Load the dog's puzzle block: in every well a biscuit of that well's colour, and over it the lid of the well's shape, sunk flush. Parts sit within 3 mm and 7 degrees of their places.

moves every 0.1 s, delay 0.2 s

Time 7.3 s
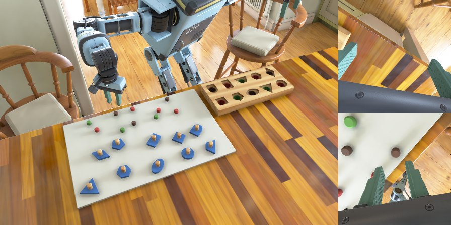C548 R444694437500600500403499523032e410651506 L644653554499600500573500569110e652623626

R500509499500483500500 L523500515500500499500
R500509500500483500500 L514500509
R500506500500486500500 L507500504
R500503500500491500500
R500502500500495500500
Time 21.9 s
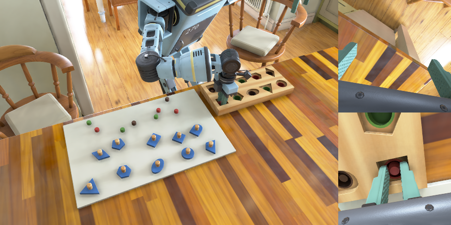C548 R556706451500600500538500408020e480663459 L655653561500600500572500569110e653626633

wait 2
R500500500500500500497
hold
R500496500
R500486500
R492479499500500500516
R475481495
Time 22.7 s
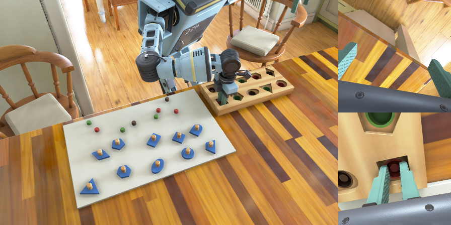C548 R556705451500600501538501408017e480662459 L655653561500600500572500569110e653626633

R458487492500501500500
R450493490500502500500
R447498490
R446500490500502500500
R446500490
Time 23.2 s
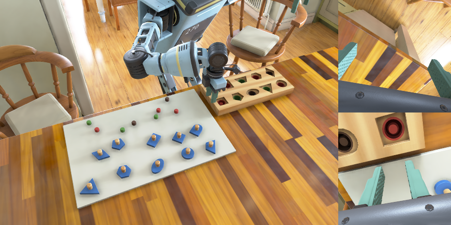C548 R538697447500600500537500407033e461660463 L655653561500600500573500569110e653626633

R446500490501502501500
R447501490501502501500
R447501490500502500500
R447500490500502500500
R446500490500502500500
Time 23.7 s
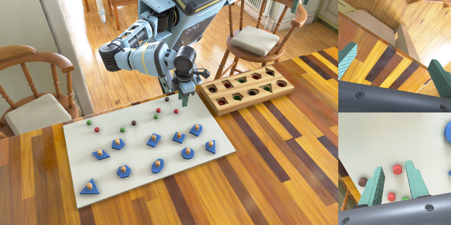C548 R508697442500600500534501406033e437658474 L655653561500600500572500569110e653626633

R447501489500502500500
R447501489
R446500490500502501500e477496525
R446500490e480498524
R447501489500502500500e483498522
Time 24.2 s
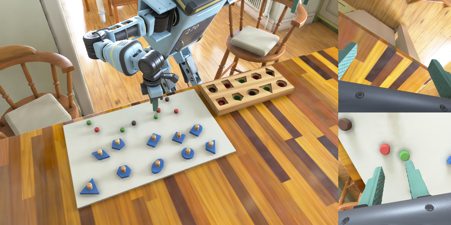C548 R478697436499600500531500405033e421654489 L655653561500600500572500569110e653626633

R447501489500502500500e487497518
R447500489500502500500e489498516
R447500490500502501500
R446501490500502501500
R446501490500502500500
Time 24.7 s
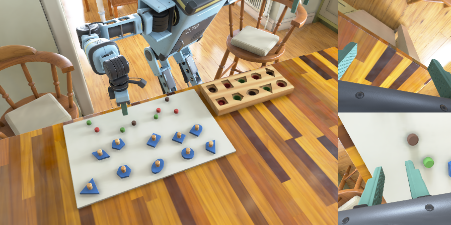C548 R452697430500600500527501404033e415653497 L655653561500600500573500569110e653625633

R450502490500502500500
R456503491e500501500
R466505493499501501500e500503499
R479506495499502501500
R489506497
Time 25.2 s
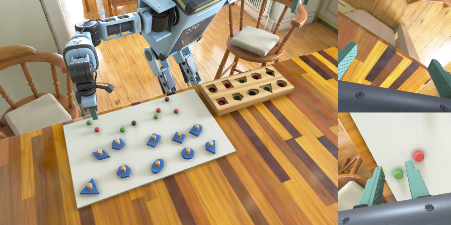C548 R422698425499600501524501403033e413653501 L655653561500600500572500569110e653625633

hold
hold
hold
hold
R500507500
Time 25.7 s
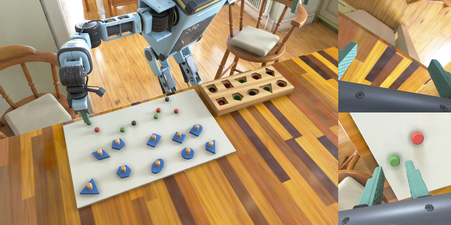C548 R418700423499600500523501403033e413653500 L655653561500600500572500569110e653625633

R500513500
R500514500
R500512500
R500508501
R500505501
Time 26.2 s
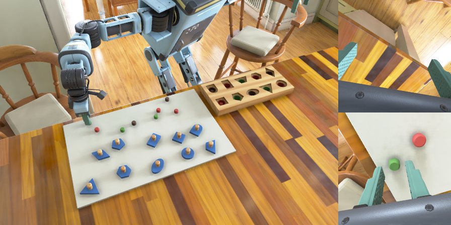C548 R418705423498600500522501403033e413653501 L655653561500600500572500569110e653625633

R500502500
hold
R501500499500500500482
hold
R500500500
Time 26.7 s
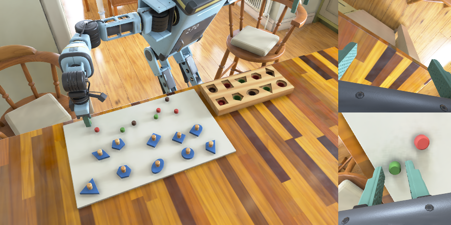C548 R418707424498600500522501403030e413653501 L655653561500600500572500569110e653625633

hold
R500499500
R500493500
R501486501
R509478503
R520472505500499500500e500500500
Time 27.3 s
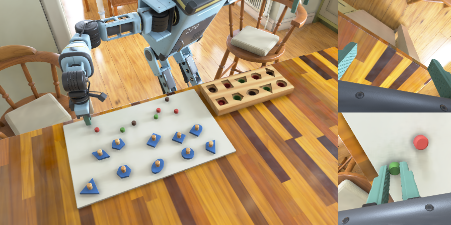C548 R418704423499600500522501403017e413653501 L655653561500600500572500569110e653625633

R535477507e501501498
R548486510500499500500e501501498
R553494512501498500500e502500497
R553498512e504502493
R554500512501498499500
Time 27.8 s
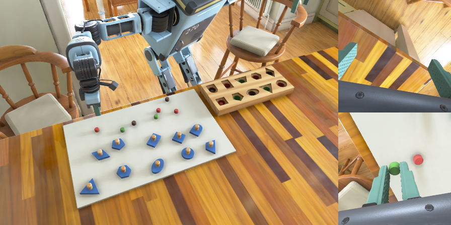C548 R435694427498600500524500403017e413652500 L655653561500600500572500569110e653625633

R554500511500498499500
R554501512
R554500512500498500500
R553499511
R553499511
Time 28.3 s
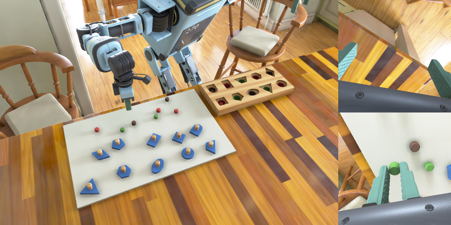C548 R465694434499600500527500404017e418653492 L655653561500600500572500569110e653625633

R554500512501498499500
R554500512
R553500512500498500500
R553499511
R554499511500498500500
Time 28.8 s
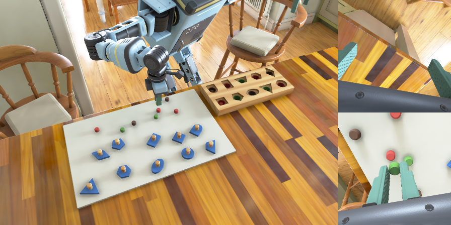C548 R494694441499600501530501405017e432656478 L655653561500600500572500569110e653625633

R554500511e539503475
R554500511500499500500
R553499512500498500500
R553500512500498499500
R553499511
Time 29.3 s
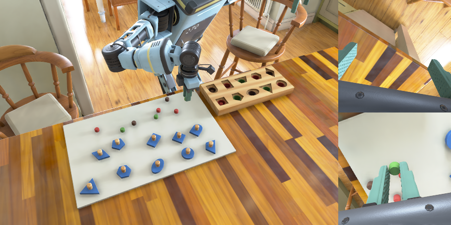C548 R524694447499600501533501405017e455659465 L655653561500600500572500569110e653625633

R554499511500498500500e550497488
R554500512500498500500e547491492
R554500512e549492495
R552501511499499499500e548496498
R546506510499498500500e543499501
